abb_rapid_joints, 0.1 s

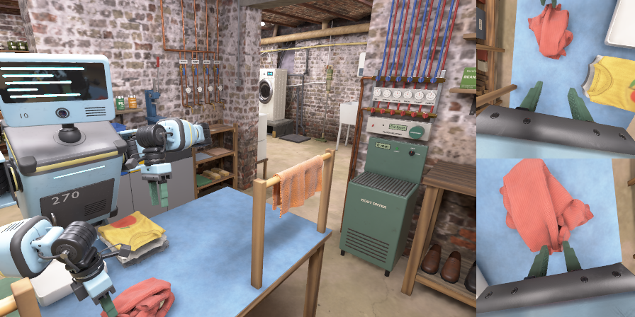R joints 111 23 -79 70 83 -84 -42, 639 -116 903, 10 18 -98, 99 -3 10, 28. L joints 136 33 -85 103 96 -90 -20, 521 111 1072, 26 -11 -96, -97 0 -26, 50. Torso joints 385. Base. Camera 1234 -276 1478, -66 68 -32, 72 69 1
T_ROB_R: MoveAbsJ [111.3,22.8,-78.7,70.2,83.4,-84.1,-42.4], vmax, fine, tool0;
T_ROB_R: g_MoveTo 28.3;
T_ROB_L: MoveAbsJ [135.8,33.5,-84.9,103.1,95.6,-89.8,-20.2], vmax, fine, tool0;
T_ROB_L: g_MoveTo 50.3;
Set_torso [385.0];
Set_base [0.0,0.0,0.0];

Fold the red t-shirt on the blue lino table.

T_ROB_R: MoveAbsJ [109.3,22.3,-79.2,69.9,82.1,-82.3,-42.4], vmax, fine, tool0;
T_ROB_R: g_MoveTo 25.3;
Set_base [0.1,0.0,0.0];
